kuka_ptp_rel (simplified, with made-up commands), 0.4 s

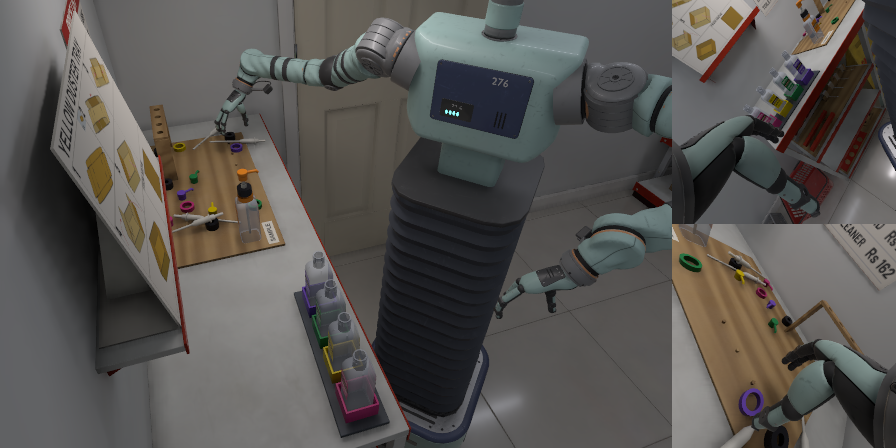R joints -38 41 71 54 108 -86 -47, -67 -752 95, 0 0 -100, 93 -37 0, 72, tips 13 -3 105, 18 82 105, 3 82 105. L joints 65 85 -90 131 78 -30 14, 335 209 183, 0 0 -100, -50 87 0, 81, tips 13 10 103, 18 -89 104, 3 -90 105. Torso joints 402. Base. Camera 1014 160 879, -68 -34 -65, -46 89 1

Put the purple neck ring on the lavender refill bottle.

R: PTP_REL {A1 -0.11, A2 -2.08, A3 -0.46, A4 2.04, A5 -5.99, A6 8.41, A7 7.28}
